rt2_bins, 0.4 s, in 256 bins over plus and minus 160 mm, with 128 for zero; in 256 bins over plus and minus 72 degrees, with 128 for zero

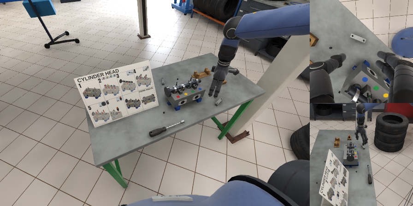R 668 -519 946, -2 -8 -100, -77 64 -4, 87, tips 0 -56 177, 15 54 178, -15 54 178. Base. Head -12 49. Camera 132 -25 1540, 64 -13 -76, -21 -98 0

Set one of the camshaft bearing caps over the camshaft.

0 115 90 78 137 128 100 109 128 128 128 128 128 128 128 128 128 128 128 128 128 128
